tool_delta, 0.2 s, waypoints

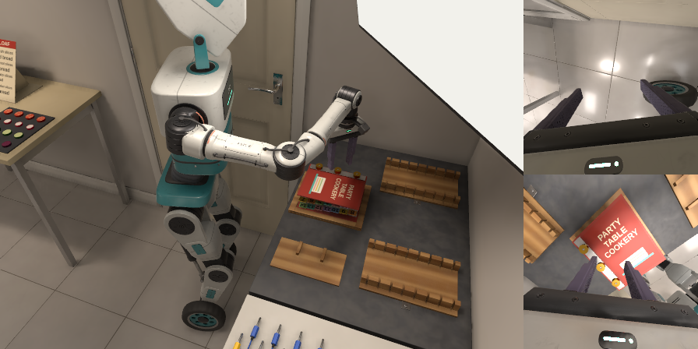R 257 878 1038, 1 100 0, -93 1 -36, 60. L -415 1467 1481, -34 94 3, 94 34 -5, 128. Base. Camera 1860, -1 67 75, 100 2 0

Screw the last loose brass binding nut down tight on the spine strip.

R497529494499499500500 L500500500 B500500500
